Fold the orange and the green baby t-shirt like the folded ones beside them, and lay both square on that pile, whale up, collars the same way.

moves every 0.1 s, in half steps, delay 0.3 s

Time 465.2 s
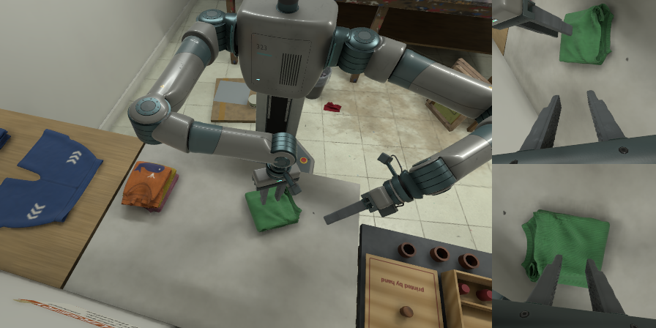C558 R516700340496600496404495471039e437625365 L558678314431571485561568542044e674632374

R498518501 L500498480495488506500
R500520503 L498498481496488505500
R500520503 L498498481496488505504
R500522503 L499498483496488505500
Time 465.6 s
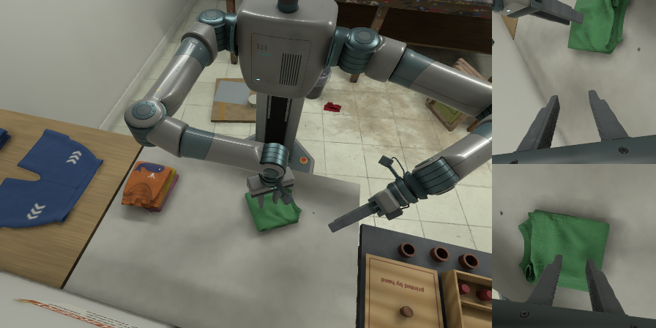C558 R516703339500600500404500471039e435628366 L559677310430567478554571545049e675632376

R498524501 L499498483495490506500
R498526501 L499496486495490506500
R498528504 L499496486496490505504
R498526504 L497498490496490505500e499496498
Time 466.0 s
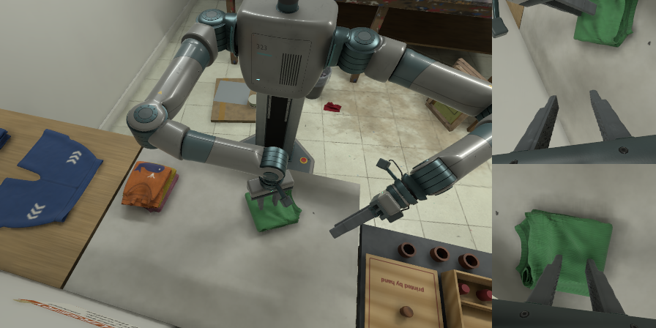C558 R516708339500600500404500471039e435632366 L559678306429564471548574547053e675633377

R500524503 L497498490496490505500
R498520501 L497498492496492505500
R498518501 L498498494498492504500
R498516501 L498498497
